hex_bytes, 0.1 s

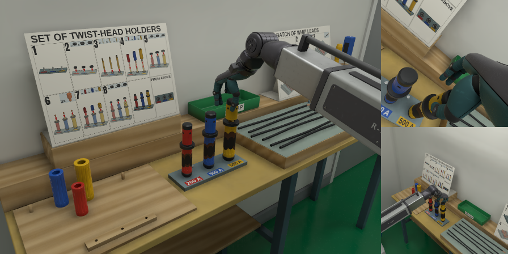R 115 356 925, 0 100 0, -60 0 80, 45, tips 15 17 122, 24 77 123, 6 77 123, -8 31 78, -18 32 70. Base. Camera 572, 1 43 90, 100 -1 0

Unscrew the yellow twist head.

7AB7F3800800800800816800800800800800800800800800800800800800800800800800800
